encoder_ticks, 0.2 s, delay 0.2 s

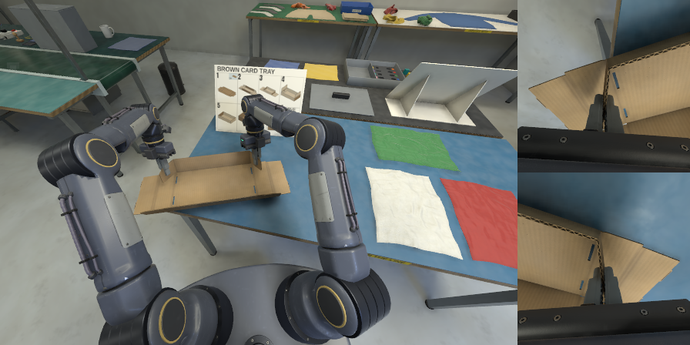R joints -12 64 9 47 -20 96 -1, 557 -67 51, -36 -1 -93, 40 -91 -14, 3. L joints 6 52 -1 54 -19 93 -21, 546 297 52, -35 -1 -94, -33 -93 14, 3. Torso joints 398. Base. Camera 49 -9 625, 61 -8 -78, -13 -99 0
1909,2775,2148,2581,1823,3145,2038,3,2111,2637,2035,2667,1826,3107,1804,3,398,0,0,2048

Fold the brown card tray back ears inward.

1877,2777,2111,2579,1861,3142,2246,5,2074,2634,1995,2687,1859,3098,2012,4,397,0,0,2048
